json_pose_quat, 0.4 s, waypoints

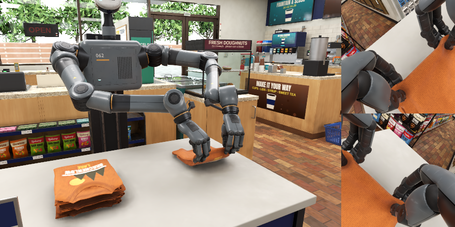R 621 164 861, -10 11 -99, 97 25 -7, 2, tips 19 42 121, 25 61 125, 6 60 125, -13 55 121. L 615 294 861, -10 -10 -99, -97 24 7, 1, tips 19 -43 121, 25 -61 125, 6 -59 125, -13 -53 121. Base. Camera 1287 -292 1221, -86 44 -24, 45 89 0
{"right": {"position": [0.621, 0.164, 0.861], "rotation": [0.074, -0.614, -0.786, -0.013], "gripper": 0.002, "thumb": [0.019, 0.042, 0.121], "index": [0.025, 0.061, 0.125], "middle": [0.006, 0.060, 0.125], "ring": [-0.013, 0.055, 0.121]}, "left": {"position": [0.615, 0.294, 0.861], "rotation": [0.072, 0.614, -0.786, 0.011], "gripper": 0.001, "thumb": [0.019, -0.043, 0.121], "index": [0.025, -0.061, 0.125], "middle": [0.006, -0.059, 0.125], "ring": [-0.013, -0.053, 0.121]}, "base": [0.000, 0.000, 0.000]}

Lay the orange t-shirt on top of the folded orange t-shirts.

{"right": {"position": [0.618, 0.163, 0.884], "rotation": [0.065, -0.614, -0.787, -0.016], "gripper": 0.000, "thumb": [0.022, 0.066, 0.109], "index": [0.023, 0.040, 0.116], "middle": [0.006, 0.050, 0.120], "ring": [-0.013, 0.054, 0.120]}, "left": {"position": [0.612, 0.295, 0.885], "rotation": [0.070, 0.615, -0.785, 0.011], "gripper": 0.000, "thumb": [0.022, -0.068, 0.108], "index": [0.023, -0.039, 0.116], "middle": [0.006, -0.048, 0.120], "ring": [-0.013, -0.054, 0.121]}}
